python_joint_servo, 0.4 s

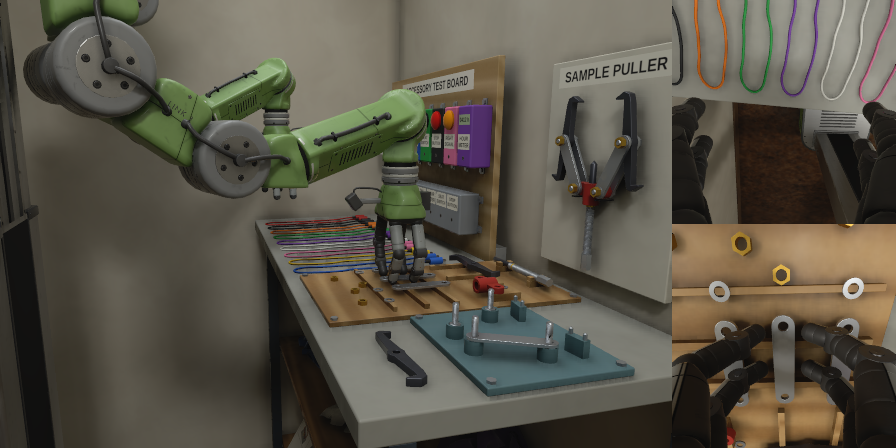R joints -17 1 41 64 130 135 61, 509 -66 21, 0 0 -100, 7 100 0, 29, tips 19 -23 147, 18 23 147, -18 23 147, -18 -23 147. L joints 27 -35 87 63 64 -152 127, 393 356 119, 0 0 -100, 0 -100 0, 126, tips 18 74 147, 18 -74 147, -18 -74 147, -18 74 147. Torso joints 773. Base. Camera 153 -828 259, 30 94 -18, 95 -31 -1
right.servo_j([-0.296, 0.025, 0.713, 1.115, 2.267, 2.352, 1.062])
right.gripper.move(0.029)
right.move_thumb(0.019, -0.023, 0.147)
right.move_index(0.018, 0.023, 0.147)
right.move_middle(-0.018, 0.023, 0.147)
right.move_ring(-0.018, -0.023, 0.147)
left.servo_j([0.468, -0.619, 1.514, 1.103, 1.112, -2.658, 2.215])
left.gripper.move(0.126)
left.move_thumb(0.018, 0.074, 0.147)
left.move_index(0.018, -0.074, 0.147)
left.move_middle(-0.018, -0.074, 0.147)
left.move_ring(-0.018, 0.074, 0.147)
torso.move(0.773)
base.move(0.000, 0.000, 0.000)

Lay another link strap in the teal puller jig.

right.servo_j([-0.297, 0.029, 0.695, 1.117, 2.282, 2.332, 1.077])
right.gripper.move(0.027)
right.move_thumb(0.019, -0.020, 0.147)
right.move_index(0.018, 0.020, 0.147)
right.move_middle(-0.018, 0.020, 0.147)
right.move_ring(-0.018, -0.020, 0.147)
